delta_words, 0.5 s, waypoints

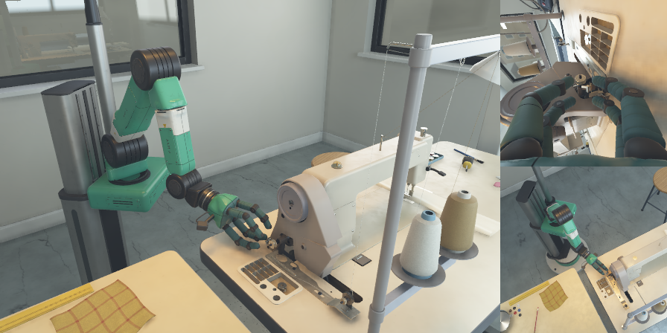R 19 551 788, 80 33 -50, -21 94 28, 26, tips 18 -21 146, 18 21 147, -18 21 146, -18 -21 146. Camera 601, 0 42 91, 100 1 0

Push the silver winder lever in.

R right 12 near 10t500500500i500500500m500500500r500499500
